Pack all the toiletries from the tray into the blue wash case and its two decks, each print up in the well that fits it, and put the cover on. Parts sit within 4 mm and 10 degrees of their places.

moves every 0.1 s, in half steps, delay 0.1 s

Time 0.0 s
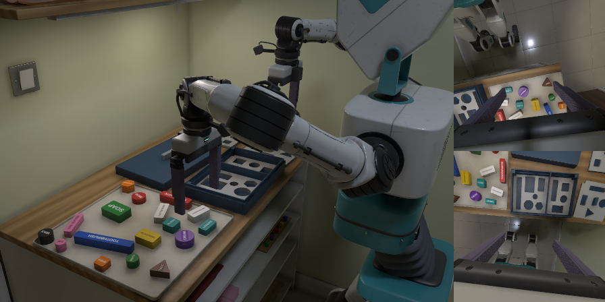C525 R542610537500600500554500584128e597553588 L485632465500600500446500416128e512553396

hold
B500500494
B500500480
R501500502 B500500462
L501500504 B500500449
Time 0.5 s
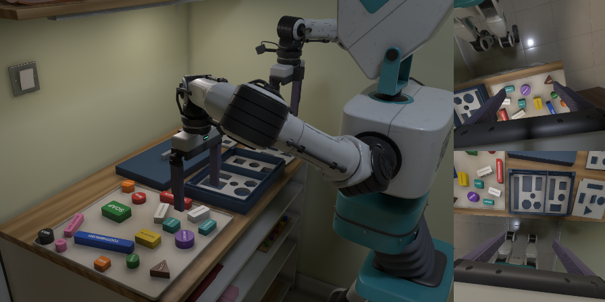C525 R546610541500600500559500581128e603553589 L484632472500600500441500419128e507553402

B500500443
B500500446
B500500456
B500500472
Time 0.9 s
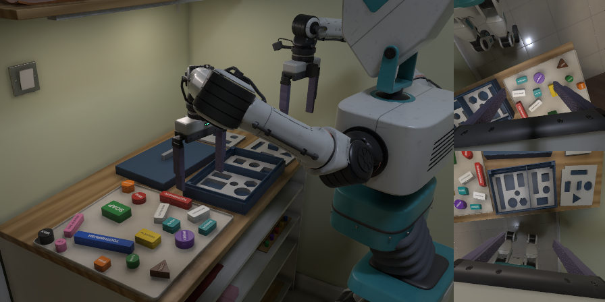C525 R557610551500600500570500571128e618553589 L485632492500600500430500429128e499553416

L499500498 B502500488
R499500498 L498500497 B511500490
B526500478
L498502504 B541499464
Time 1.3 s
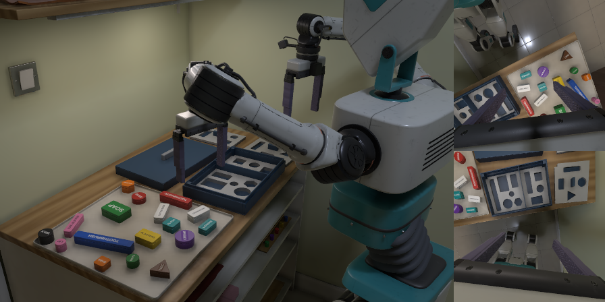C525 R559609555500600500574500567128e624553589 L484632500500600501426500433128e494553425

B550498455
B553497452
L501500502 B548498455
B538499464
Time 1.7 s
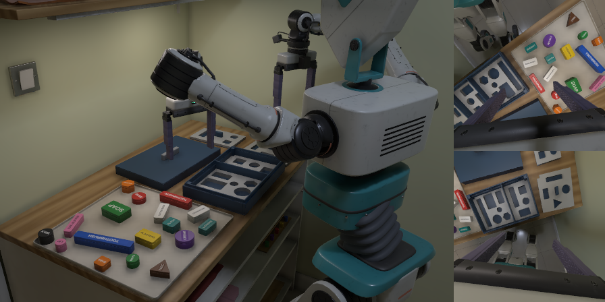C525 R556610582500600500584500555128e626553606 L474632539500600500417500445128e471553465

B524499477
L501498494 B509499492
hold
L501498494
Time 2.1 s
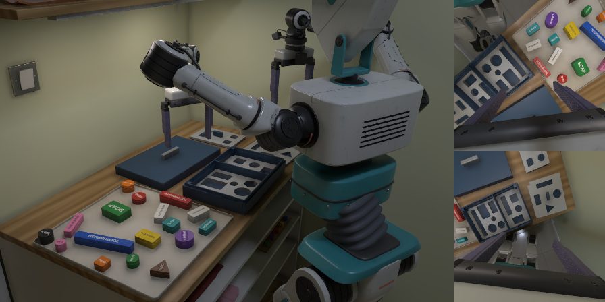C525 R556610589500600500586500552128e628554610 L473632549500600500414500448128e467553475

hold
hold
hold
hold
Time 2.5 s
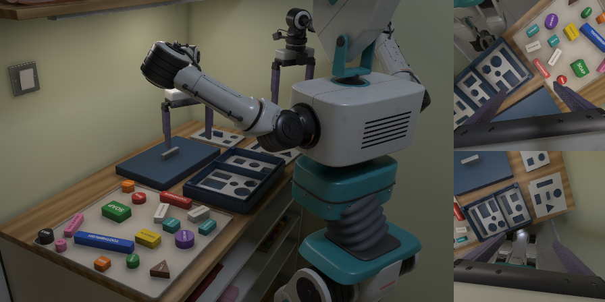C525 R556610589500600500586500552128e628553610 L473632548500600500414500448128e467553474

L500506487500500500460
L501514472500502500460
L501526446500502500460
L501536423500504500460
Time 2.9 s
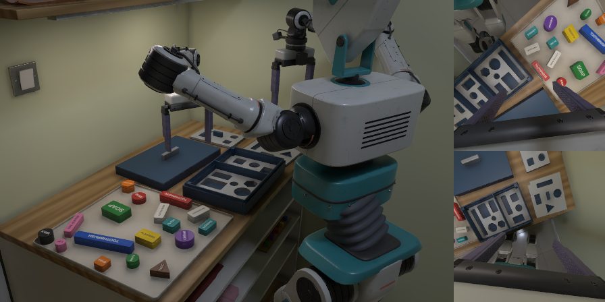C525 R556610589500600500586500552128e628553610 L473634544500600500414500449114e466555471

L502542408500504500465
L502542405500504500500
L503540416497504500500
L503534429497504500500
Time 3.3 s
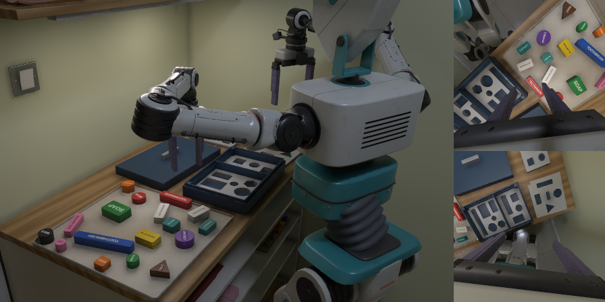C525 R556610588500600500586500552128e628553610 L473643524500600501412501452068e464575451

L503532435498504501500e520678470
L503532435497504500500e536638472
L500532429496502501500e550586456
L500534429496502501500e557548440
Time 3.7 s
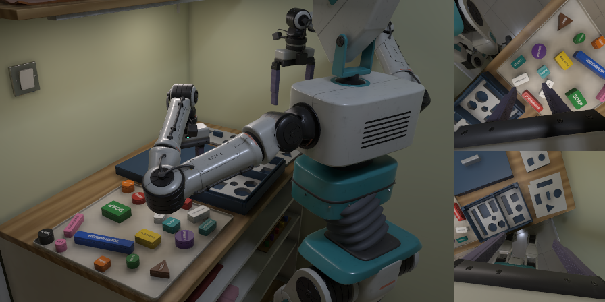C525 R556610589500600500586500552128e628553610 L473651508501600502411501454068e471616439

L502540418496504501500e575532427
L500546409498504501500e597532422
L501554413498504501500e606530428
L502558430497504500500e594524448
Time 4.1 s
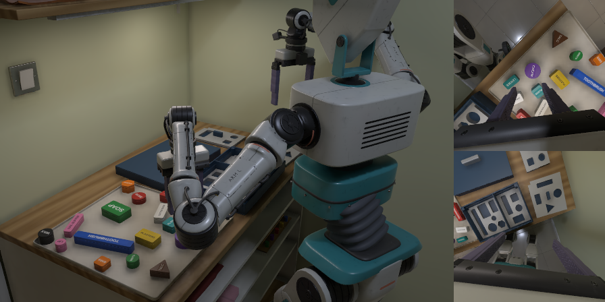C525 R556610588500600500586500552128e628554610 L474662490500600501410501457068e492624423

L501548459497504500500
L501536482
L499518496
L499504498
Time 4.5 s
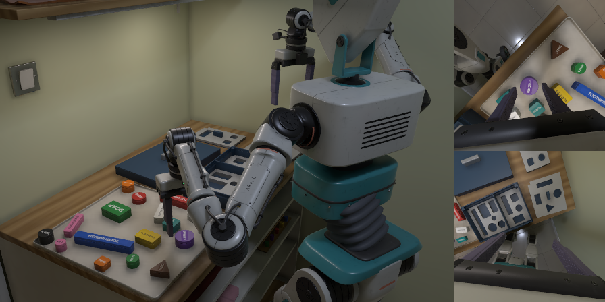C525 R556610589500600500586500552128e628553610 L474670484501600500409501459068e501626419

hold
hold
L501510502
L503520500500500503500
L503524500
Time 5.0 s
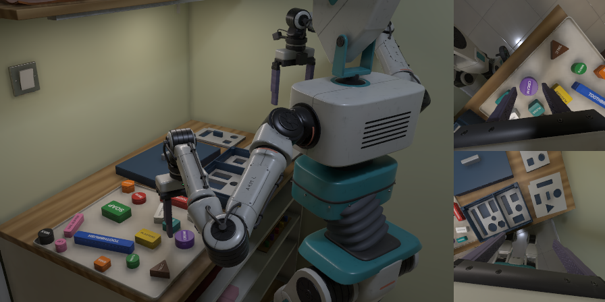C525 R556610589500600500586500552128e627553610 L474671484500600500409500459068e502627418

L503522500
L500514500
L500508500
L498504501
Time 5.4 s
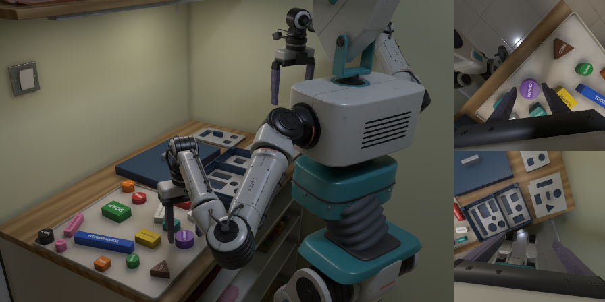C525 R556610589500600500586500552128e627553610 L474675484499600500409499459068e504627418

hold
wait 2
L500500500500500500481
hold
hold
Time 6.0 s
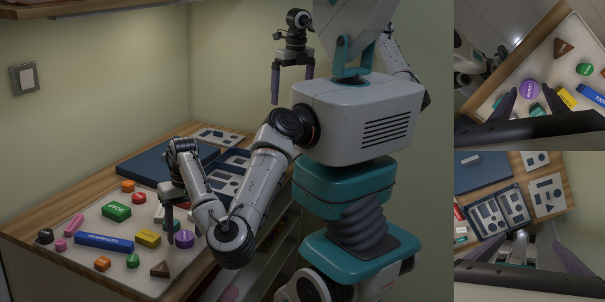C525 R556610589500600500586500552128e627553610 L474676484499600500409499458068e504627418

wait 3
L500500500500500500495
hold
hold
L500488500500500500504
L501472502
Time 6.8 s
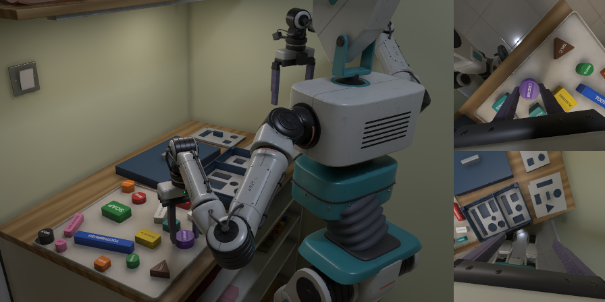C525 R556610589500600500586500552128e627553610 L474676484499600500409499458053e504627418

L501452514500502500500
L501438534500504500500
L504442560500504500500
L510456581502504499500
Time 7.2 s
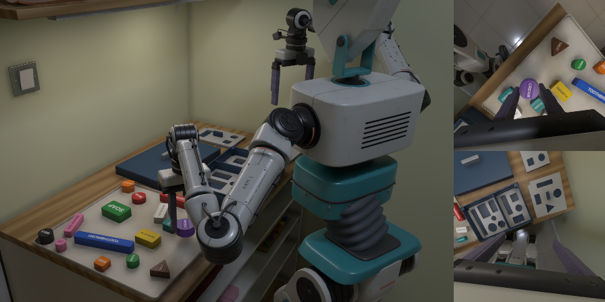C525 R556610588500600500586500552128e628553610 L474666488499600500408499460053e496625421

L518472592500504497500
L525484597502504499500
L532492597502504499500
L540498593502504499500
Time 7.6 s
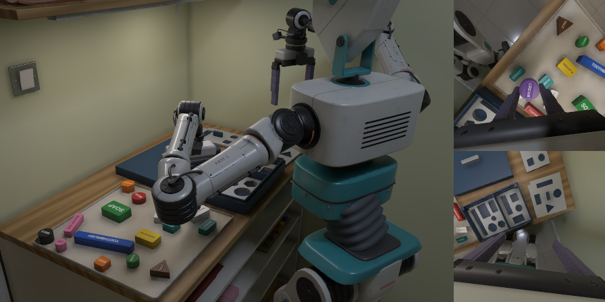C525 R556610589500600500586500552128e627553610 L478659507499600499407499463053e472609435

L549500589502504499500e444368601
L556500585504504499500
L564502582503506498500
L568500578503506498500
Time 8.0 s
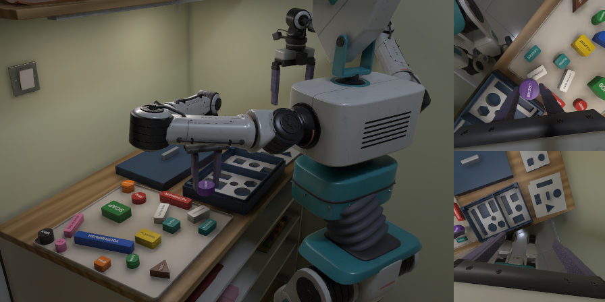C525 R556610589500600500586500552128e627553610 L489658526498600499406498466053e460580459

L576500572503504498500
L580502564503504498500e523438621
L577506554503504498500
L570510544502504499500
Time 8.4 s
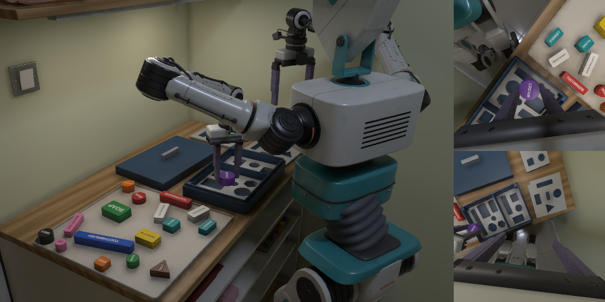C525 R556610589500600500586500552128e627553610 L507659543498600499405498469053e464560494

L549518528
L525520513502502496500
L509512505
hold
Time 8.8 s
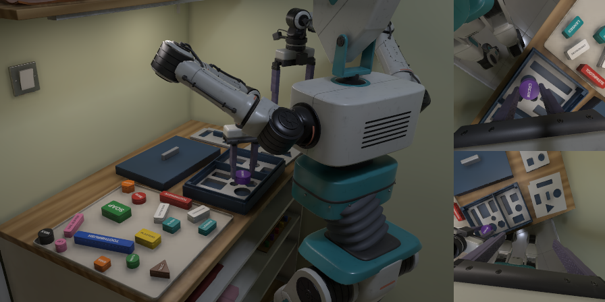C525 R556610589500600500586500552128e627553610 L516662548499600500404499471053e467559504

hold
hold
L500512500500498500500
L499524498
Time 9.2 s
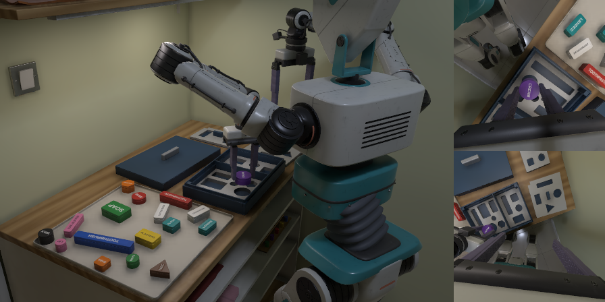C525 R556610589500600500586500552128e628553610 L516662548500600500404500471053e467559504

L497530500500498500500
L500532500
L500528500
L500522500
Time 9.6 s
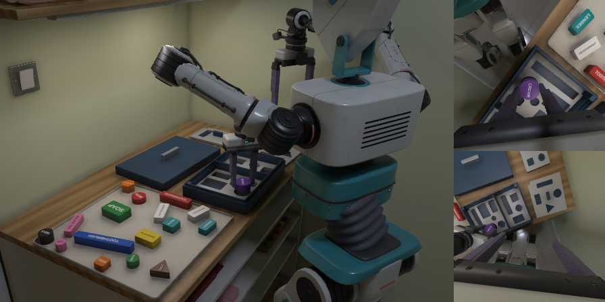C525 R556610589500600500586500552128e628553610 L516670548500600500405500470053e467562508

L500520500
L500520500e497516510
L500516500
L500512500
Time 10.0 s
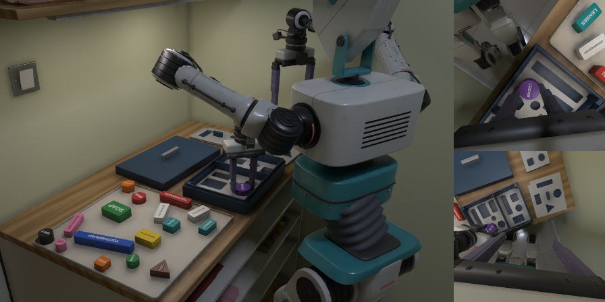C525 R556610589500600500586500552128e628553610 L516674548500600500405500470053e467564510

L500508500
hold
hold
L500502500500500500513
hold
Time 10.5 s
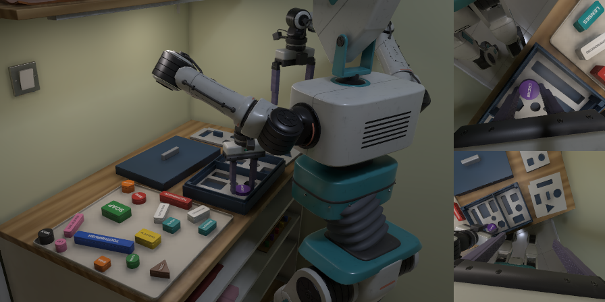C525 R556610589500600500586500552128e628553610 L516675548500600500405500470053e466565511

hold
hold
hold
hold
